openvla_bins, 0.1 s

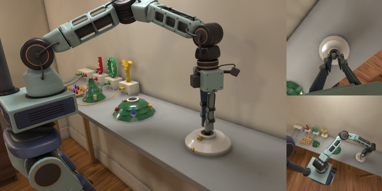R 211 88 779, 8 94 32, 17 31 -94, 20. Base. Camera 438, -8 -94 -32

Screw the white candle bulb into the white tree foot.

128 128 128 128 128 128 64 128 128 128
